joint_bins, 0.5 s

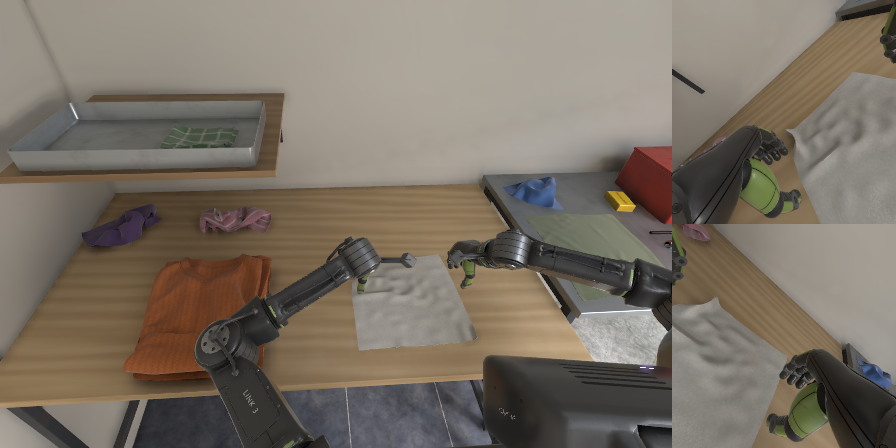R joints 103 40 -99 103 65 -67 64, 556 -134 84, 3 0 -100, 99 10 3, 51, tips 15 14 124, 22 80 125, 4 80 125, -12 80 121, -28 82 109. L joints 80 36 -69 104 52 -86 57, 552 122 86, 4 0 -100, -100 8 -4, 51, tips 15 -14 124, 21 -80 125, 4 -80 125, -13 -80 122, -28 -83 109. Torso joints 273. Base. Camera -46 231 777, 76 -6 -65, -6 -100 1

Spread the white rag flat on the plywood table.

112 121 117 119 113 141 138 134 128 128 128 127 127 128 128 128 128 128 127 128 128 128 128 111 121 118 125 107 130 148 132 129 128 128 128 128 128 128 128 128 128 128 128 128 129 128 127 128 128 128
